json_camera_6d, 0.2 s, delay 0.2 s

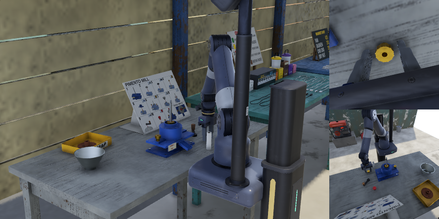R 221 141 2236, 1 96 29, 64 -23 74, 45. Base. Camera 817, -1 -96 -29
{"arm": {"position": [0.221, 0.141, 2.236], "rotation": [-0.772, -0.180, 0.609, 0.635, -0.234, 0.736], "gripper": 0.045}, "base": [0.000, 0.000, 0.000]}

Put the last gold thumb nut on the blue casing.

{"arm": {"position": [0.220, 0.141, 2.236], "rotation": [-0.772, -0.180, 0.609, 0.635, -0.234, 0.736], "gripper": 0.000}, "base": [0.000, 0.000, 0.000]}
